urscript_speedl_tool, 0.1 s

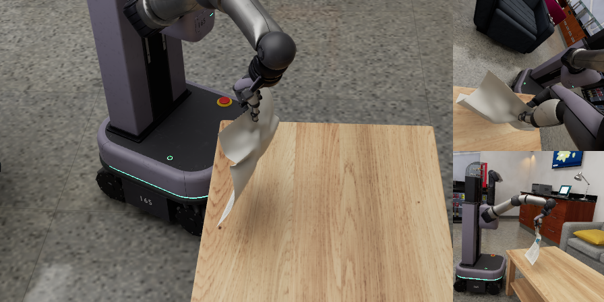R 7 981 1197, 13 99 -11, -64 17 75, 0, tips 11 34 105, 14 44 106, 5 37 58, -9 35 51. Camera 1699, -3 67 74, 100 5 0

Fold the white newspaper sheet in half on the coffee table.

speedl(in_tool([0.017, 0.002, 0.006, -0.03, -0.14, -0.78]), a=5)
rq_move(255)
set_thumb([0.000, 0.000, 0.000])
set_index([0.000, 0.000, 0.000])
set_middle([0.000, 0.000, 0.000])
set_ring([0.000, 0.000, 0.000])
